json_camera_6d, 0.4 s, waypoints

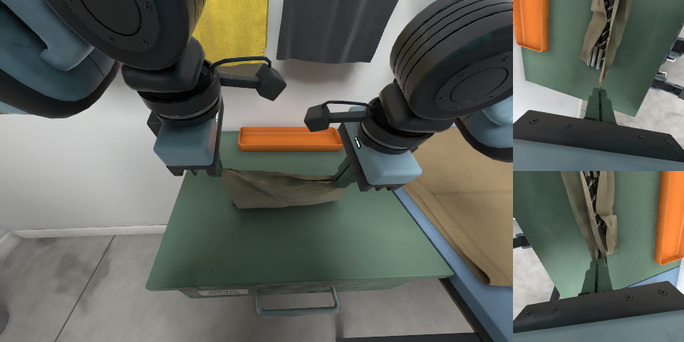R 157 16 315, 0 51 86, -3 -86 51, 2. L -68 -5 278, 0 50 86, 2 86 -50, 2. Base. Head 0 45. Camera 1152, 0 -71 -71
{"right": {"position": [0.157, 0.016, 0.315], "rotation": [-1.000, 0.026, -0.013, -0.029, -0.861, 0.508], "gripper": 0.002}, "left": {"position": [-0.068, -0.005, 0.278], "rotation": [1.000, -0.015, 0.008, 0.017, 0.864, -0.503], "gripper": 0.002}, "base": [0.000, 0.000, 0.000], "head": [-0.002, 0.786]}

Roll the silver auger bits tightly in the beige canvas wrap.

{"right": {"position": [0.156, -0.007, 0.319], "rotation": [-1.000, 0.027, -0.011, -0.029, -0.883, 0.469], "gripper": 0.000}, "left": {"position": [-0.068, -0.026, 0.278], "rotation": [1.000, -0.015, 0.008, 0.017, 0.888, -0.460], "gripper": 0.000}, "base": [0.000, 0.000, 0.000], "head": [-0.003, 0.783]}
